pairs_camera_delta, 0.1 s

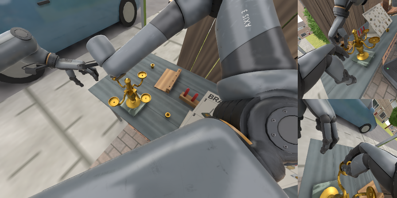R -191 -131 532, 3 52 85, -32 -80 50, 9, tips 23 37 122, 25 58 123, 6 67 124, -14 43 56. L -314 -94 516, 27 62 73, -90 43 -3, 67, tips 17 -5 124, 27 -88 125, 6 -88 125, -13 -41 67. Base. Head -23 59. Camera 600, 0 -51 -86

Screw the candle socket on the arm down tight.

R: position x=+1 y=+3 z=+0 rotation rx=-0.4 ry=+0.2 rz=+0.0 grip=-9 thumb thumb_x=-2 thumb_y=+22 thumb_z=-9 index index_x=-1 index_y=-8 index_z=-3 middle middle_x=+0 middle_y=-21 middle_z=-8 ring ring_x=+0 ring_y=+0 ring_z=+0 | L: position x=+0 y=+0 z=-1 grip=+1 thumb thumb_x=+0 thumb_y=+0 thumb_z=+0 index index_x=+0 index_y=+0 index_z=+0 middle middle_x=+0 middle_y=+0 middle_z=+0 ring ring_x=+0 ring_y=+0 ring_z=+0 | base forward=+0 left=+0 turn_left=+0.0
